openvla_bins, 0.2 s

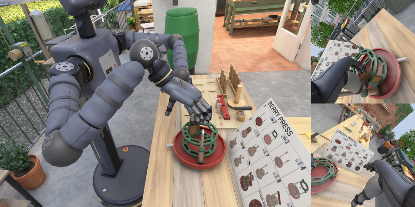R 94 34 542, 10 80 59, 95 9 -28, 96, tips 15 -12 123, 21 106 124, 4 106 125, -13 107 122, -28 104 102. L 182 79 856, 28 75 60, -20 -57 80, 22, tips 15 -28 124, 24 -65 125, 7 -65 125, -10 -41 62, -22 -39 57. Base. Camera 745, -10 -80 -59

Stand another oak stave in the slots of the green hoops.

128 128 128 128 128 128 255 128 128 128 128 128 128 128 128 128 128 128 128 128 128 128 127 119 121 128 128 128 61 128 128 128 128 128 128 128 128 128 128 128 129 128 128 130 128 128 128
